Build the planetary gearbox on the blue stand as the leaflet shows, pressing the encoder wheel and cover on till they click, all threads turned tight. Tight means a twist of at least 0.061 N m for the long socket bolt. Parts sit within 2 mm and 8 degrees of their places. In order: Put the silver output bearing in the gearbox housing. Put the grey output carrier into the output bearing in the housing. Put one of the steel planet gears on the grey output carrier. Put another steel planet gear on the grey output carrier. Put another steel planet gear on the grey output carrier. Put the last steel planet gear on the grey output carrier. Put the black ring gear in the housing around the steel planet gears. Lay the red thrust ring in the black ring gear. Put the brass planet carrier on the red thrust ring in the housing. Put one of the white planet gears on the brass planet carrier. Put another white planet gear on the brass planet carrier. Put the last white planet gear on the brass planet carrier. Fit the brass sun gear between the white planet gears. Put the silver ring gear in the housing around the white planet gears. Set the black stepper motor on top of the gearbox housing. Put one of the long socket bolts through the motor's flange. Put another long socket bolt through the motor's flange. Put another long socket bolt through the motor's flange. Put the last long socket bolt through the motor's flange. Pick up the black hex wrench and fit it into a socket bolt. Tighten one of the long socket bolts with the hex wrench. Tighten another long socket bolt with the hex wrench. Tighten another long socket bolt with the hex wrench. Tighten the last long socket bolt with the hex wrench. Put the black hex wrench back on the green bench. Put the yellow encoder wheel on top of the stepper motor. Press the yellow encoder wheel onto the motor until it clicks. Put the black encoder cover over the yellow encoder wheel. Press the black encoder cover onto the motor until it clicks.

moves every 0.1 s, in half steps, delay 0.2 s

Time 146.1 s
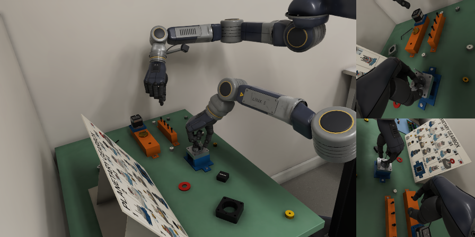C529 R475610491500600500485500401009t515530624i515564626m507543574r490540566l479539559e548562542 L507634450501600500595499468007t514470624i516439625m507456568r490459560l478460555e576585376

Lm500500502
Lm500500502r500500502l500500502
Lm500500502
Lm499500502
R504504507500506500500t500496500i500503500 L504494497m499500502
R503514518500514500500 L504482497
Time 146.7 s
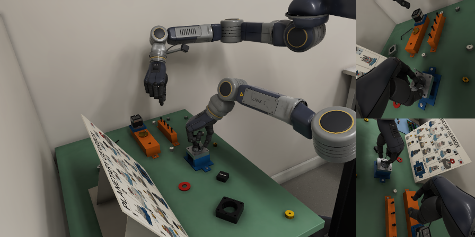C529 R475610491500600500485500401009t515530624i515564626m507543574r490540566l479539559e548562542 L507634450501600500595499468008t515470624i515436625m507456572r490460565l478461559e576585376

R502524532500522500500 L504472497m500500501
R502534542500530500500 L504468497
R503540548500534500500 L506460491500502500500
R503540548500536500500e535516522 L509446482500504500500e496474478
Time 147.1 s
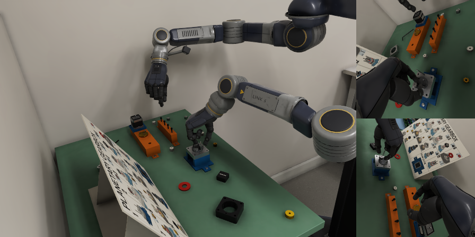C529 R475613495500600500476500403013t515526624i515567626m507544575r490540566l479539559e551564544 L507631450501600500595499468008t515470624i515436625m506457574r490460565l478461559e576584376

R501538549500536502500e532512520 L511436463500506500500
R501540549500536502500 L517430442500510500500
R501540549500536500500 L522438424500510500500
R503540548500536500500 L525456409500510500500
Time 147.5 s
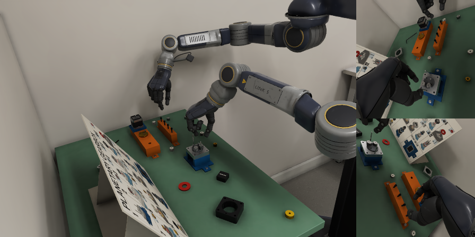C529 R475622506500600500451500413014t515526624i515567626m507544575r490540566l479539559e560568549 L508620446501600500594499466008t515470624i515436625m506457574r490460565l478461560e576579371

R502540551500536502500 L527476401500510500500e542508422
R502538551502534502500 L529492398500510500500e550508421
R501538549502534500500 L527498401500510500500
R501540549500536500500e520506506 L525500408500508500500
